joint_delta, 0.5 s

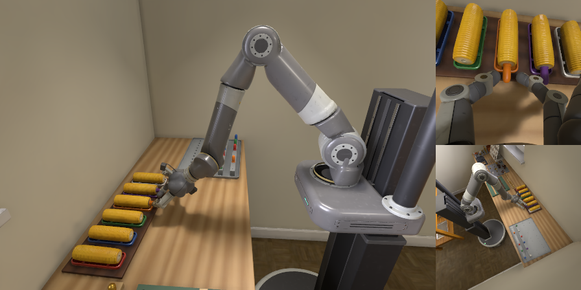R joints 13 38 10 127 24 -38 78, 673 -61 63, 72 -12 -68, -7 -99 10, 27, tips 0 -26 176, 30 123 158, 0 24 178, -30 124 157. Torso joints 809. Base. Camera 413 692 660, 4 -90 -43, -100 -4 1

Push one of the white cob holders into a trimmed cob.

R549373440497338826336500t500501500i500502498m500500500r500500500 B500500500
